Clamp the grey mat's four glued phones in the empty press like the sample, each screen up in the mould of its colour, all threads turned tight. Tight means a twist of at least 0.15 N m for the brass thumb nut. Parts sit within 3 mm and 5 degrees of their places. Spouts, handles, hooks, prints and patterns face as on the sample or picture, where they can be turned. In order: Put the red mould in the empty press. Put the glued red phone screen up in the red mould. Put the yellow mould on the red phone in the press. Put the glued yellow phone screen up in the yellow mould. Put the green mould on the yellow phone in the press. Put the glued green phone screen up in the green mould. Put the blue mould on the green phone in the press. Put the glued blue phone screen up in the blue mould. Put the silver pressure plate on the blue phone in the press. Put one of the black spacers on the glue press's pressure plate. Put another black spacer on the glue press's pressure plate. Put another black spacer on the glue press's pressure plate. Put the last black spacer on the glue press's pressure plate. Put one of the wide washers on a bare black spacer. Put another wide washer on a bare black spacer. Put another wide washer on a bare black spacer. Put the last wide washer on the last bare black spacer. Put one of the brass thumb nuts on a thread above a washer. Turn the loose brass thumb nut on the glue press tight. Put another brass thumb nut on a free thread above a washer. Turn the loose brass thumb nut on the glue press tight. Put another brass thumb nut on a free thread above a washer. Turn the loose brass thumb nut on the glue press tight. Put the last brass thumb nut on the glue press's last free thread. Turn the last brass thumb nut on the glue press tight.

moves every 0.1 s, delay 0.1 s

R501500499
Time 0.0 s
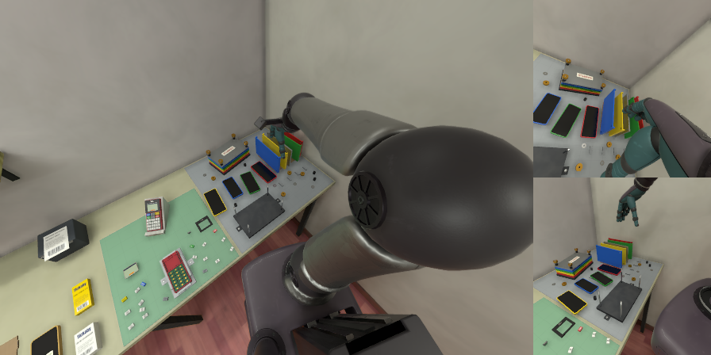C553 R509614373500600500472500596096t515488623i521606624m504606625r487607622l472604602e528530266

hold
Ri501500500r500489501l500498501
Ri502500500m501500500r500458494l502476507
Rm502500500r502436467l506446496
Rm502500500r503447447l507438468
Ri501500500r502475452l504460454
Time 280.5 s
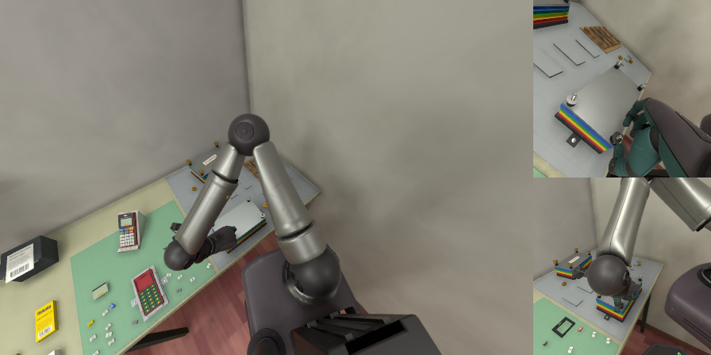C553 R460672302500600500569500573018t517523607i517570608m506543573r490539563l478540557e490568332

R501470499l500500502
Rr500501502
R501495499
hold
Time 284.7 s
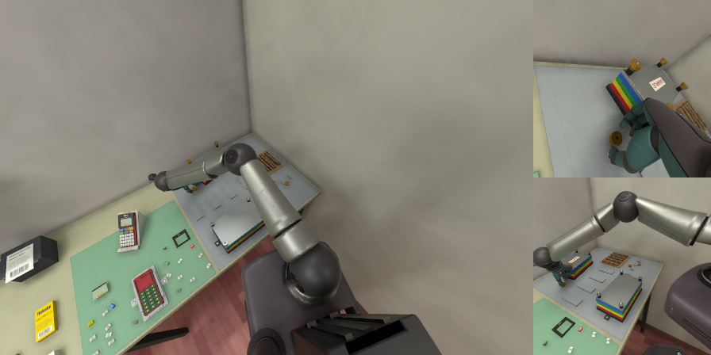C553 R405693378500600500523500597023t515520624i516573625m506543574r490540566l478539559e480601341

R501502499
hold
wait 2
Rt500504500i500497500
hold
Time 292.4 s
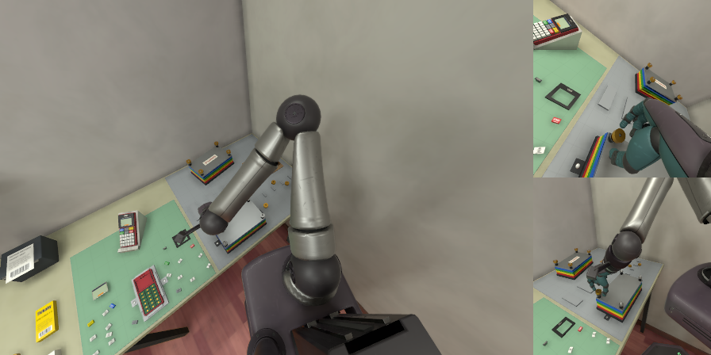C553 R443671321500600500444500583023t514520624i515573625m506543573r490541563l478540558e517561336

R526499488r500500502
R522499478r500500502l500500501
R508500473
R491500473i501495499e475506501
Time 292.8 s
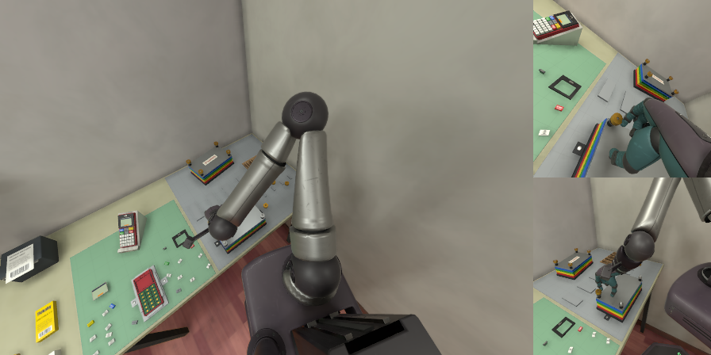C553 R450671316500600500444500583024t514520624i514576626m507543574r490540566l478539559e518558334

R479500485i501496499e475509503
R474500502e483509505
R482500517i500501500e498505504
R495499526e512502503
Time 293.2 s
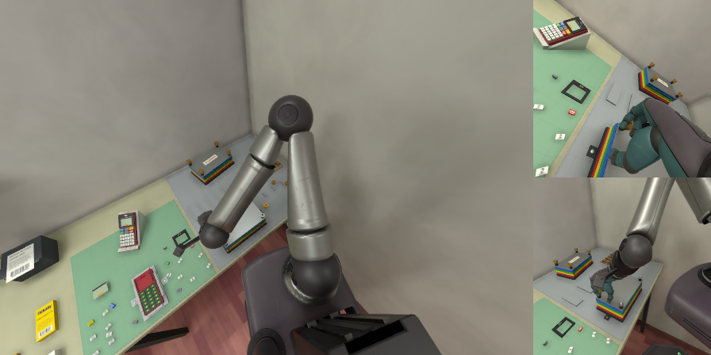C553 R443671314500600500444500583021t515520624i516570625m507543574r490540566l478540560e512561335

R510499523e522497502
R524499514i499505501e525494499
R529500498i498501500e517494497
R524500481i499498500e503495496
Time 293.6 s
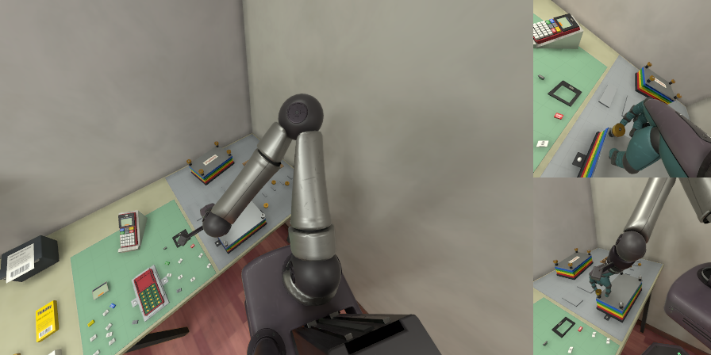C553 R448671320500600500444500583026t515520624i515579626m507543574r490540566l478540560e520560335

R508500473i500495500e487500497
R492499473i501494500e475504499
R479499485i502494500e475507501
R474500502i501498500e482508503
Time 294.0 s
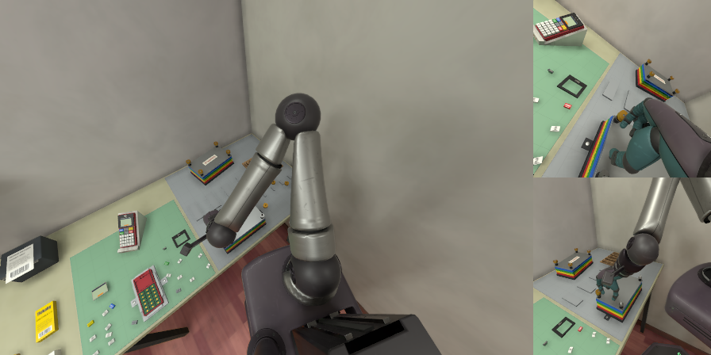C553 R447671312500600500444500583023t515520624i515573626m507543574r490540566l478540560e513560335

R482500517i500499500e499506504
R495499525i500502500
R511499523
R524499514i499505500
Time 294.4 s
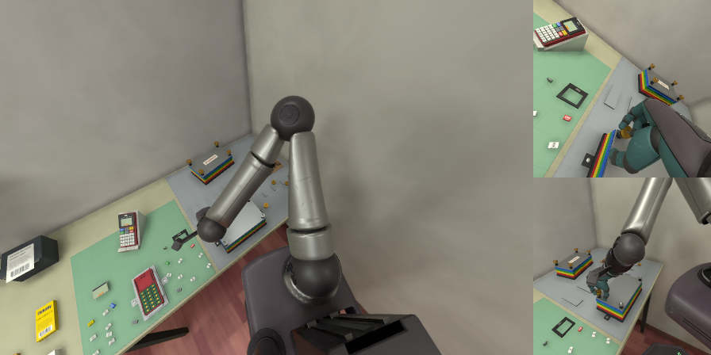C553 R443671319500600500444500583023t515520624i516574626m507543574r490540566l478540560e516561336

R529500498
R524500481
R509500473i499496499
R492500473i500494499e475505500
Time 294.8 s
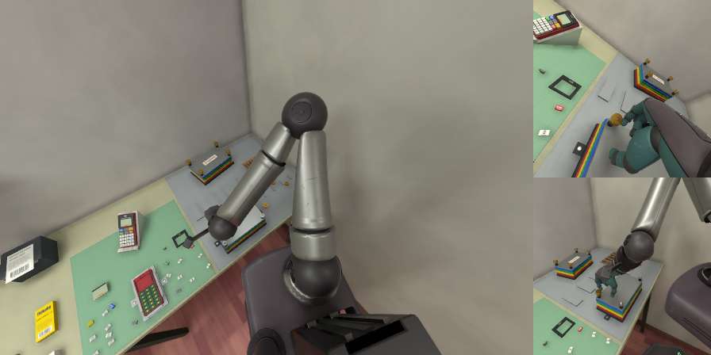C553 R450671316500600500445500583025t515520624i513578625m507543574r490540566l478540560e518559334

R479499484i501494500e475508503
R473500501i501498500e482509504
R482500516e498505504
R495499526i500503501e514502504
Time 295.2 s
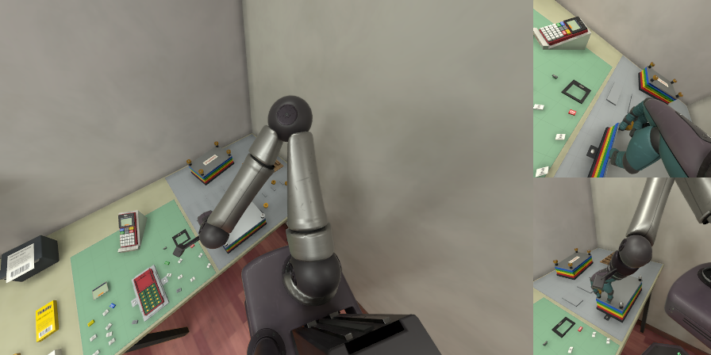C553 R443671315500600500444500583022t515520624i515570625m507543574r490540566l478540560e512562336

R512499522i500503501
R525499514i499504501
R529500497i499501500
R523500481i499497499
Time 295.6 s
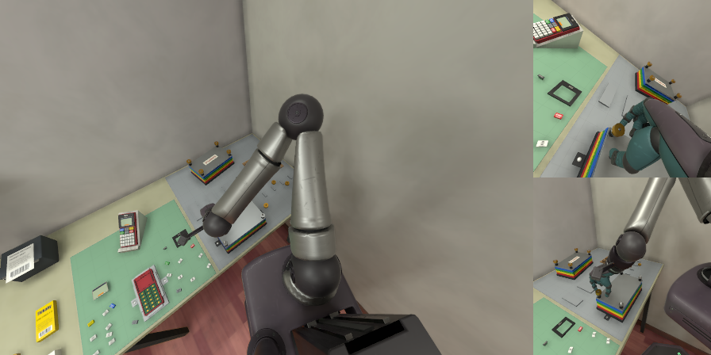C553 R448671320500600500444500583025t515520624i515578626m507543574r490540566l478540560e520560335

R508500472
R492500473i501494499
R480499484i502495500e475508502
R474500501i501498500e483509504
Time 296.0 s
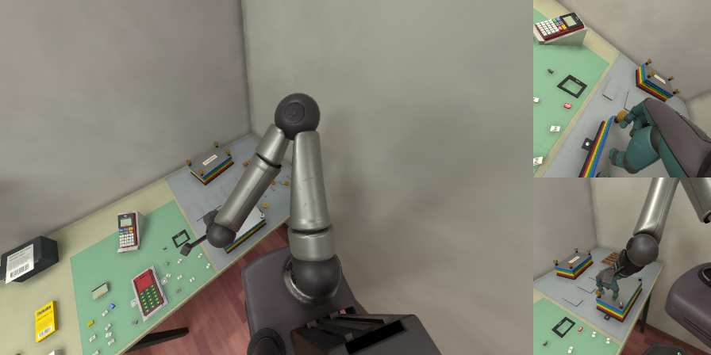C553 R447671312500600500444500583023t515520624i515573625m507543574r490540566l478540560e513560335

R482500516i500500501e499506505
R495499525e513502504
R504499523i500503500
R507499515i499504500
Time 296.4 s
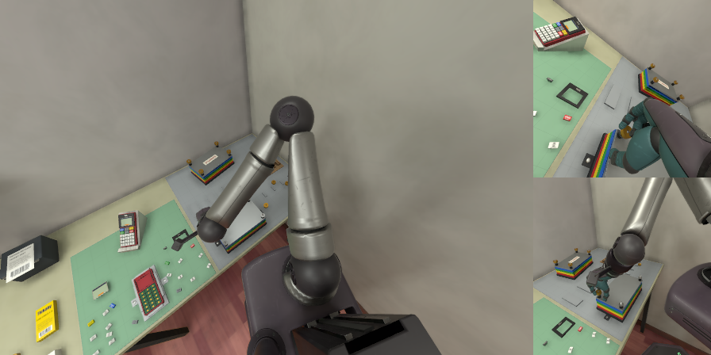C553 R443671319500600500444500583023t515520624i516573626m507543574r490540566l478540560e515562336

hold
Ri499501500
R501499499
hold
R508499499i500499500
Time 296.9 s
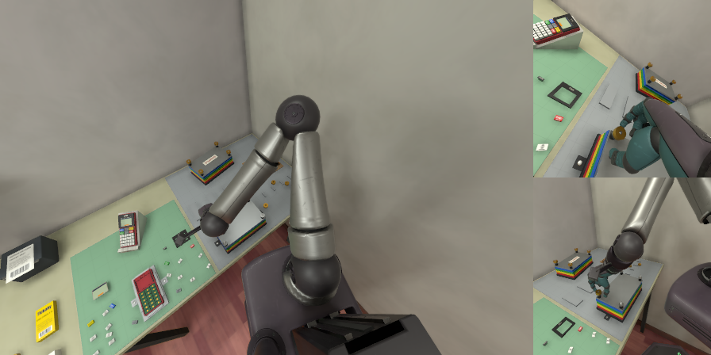C553 R443671320500600500444500583024t515520624i515575625m507543574r490540566l478540560e516561336

R519499498
R524500491
R521500480i501497500
R508500473i501495500
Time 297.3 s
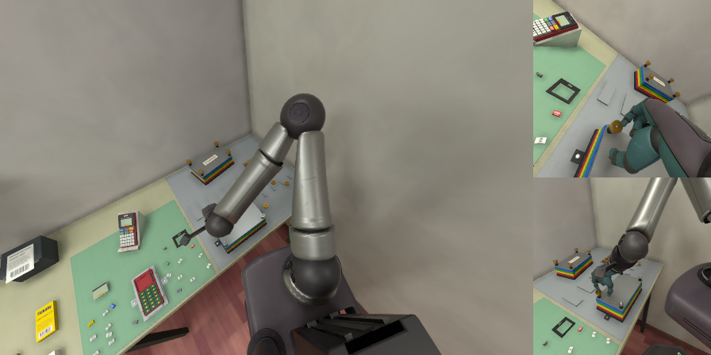C553 R449671319500600500444500583025t515520624i514578626m507543574r490540566l478540560e519559335

R491500473i501494499e475506500
R479500485i501495499e475509503
R474500502i501498500e483509504
R482499517i500501500e498505504
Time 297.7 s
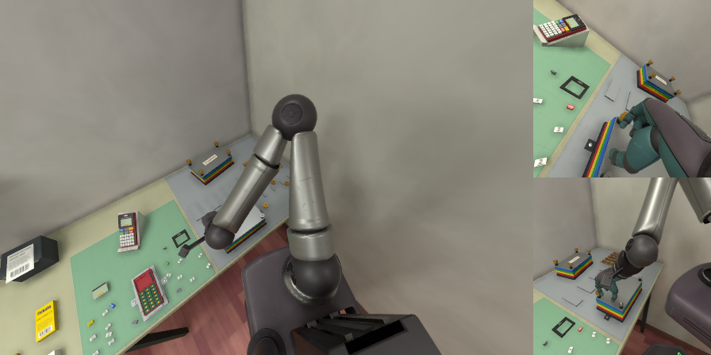C553 R446671312500600500444500583022t515520624i515572625m507543574r490540566l478540560e512561336

R495499525e513501503
R511499523i499503500e523499502
R524499514i499504501
R528500498
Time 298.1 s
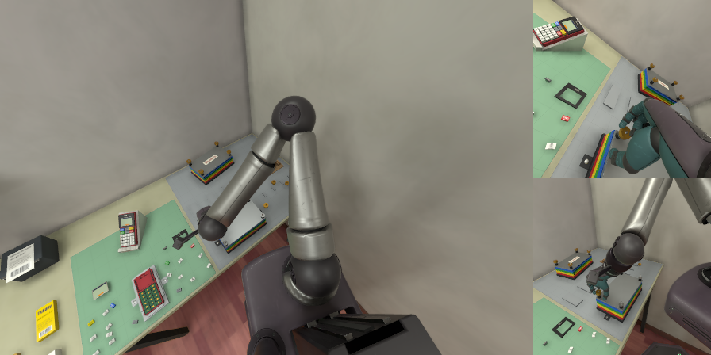C553 R444671320500600500444500583024t515520624i516576625m507543574r490540566l478540560e518561336

R523500481i499497500
R508500473
R492500473i500494499
R479499485i501494500
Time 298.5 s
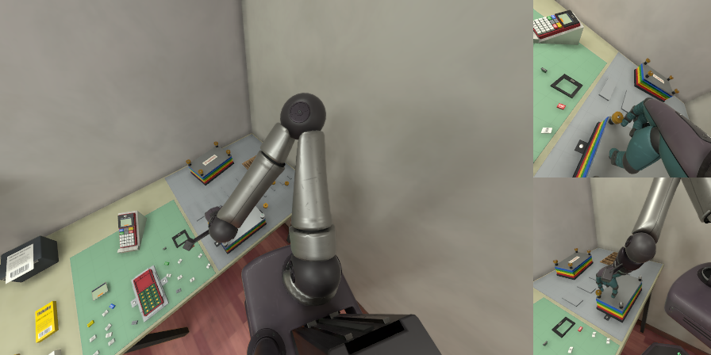C553 R450671315500600500445500583024t515520624i514575625m507543574r490540566l478540560e515560335

R473500501i501498500
R482500516i501499500e498507505
R495499525i500503500e513503505
R511499523i500503500e522499503
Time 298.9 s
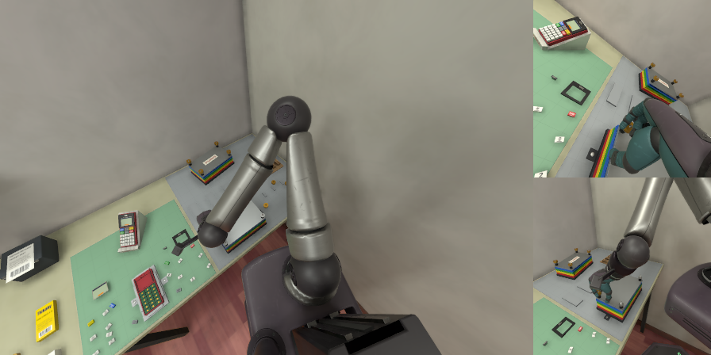C553 R442671315500600500444500583021t515520624i516569625m507543574r490540566l478540560e513562336

R524499514i499504500e525495499
R530500497i499501500e518494497
R527500480e504495496
R511500471i500495500e486499497
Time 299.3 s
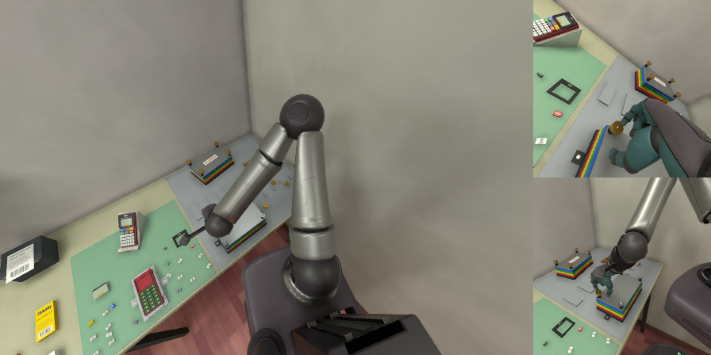C553 R449671319500600500444500583026t515520624i514579625m507543574r490540566l478540560e520560335

R491500470i501493500e471505499
R476500484e471508501
R470499503i500499500e481509502
R479499520e499505504
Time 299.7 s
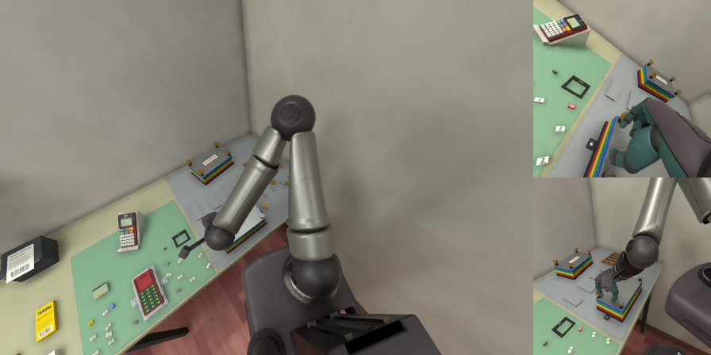C553 R446672312500600500444500583023t515520624i515573626m507543574r490540566l478540560e511562336

R494499530i500501500e516501504
R505499527e520499503
R506499516
hold
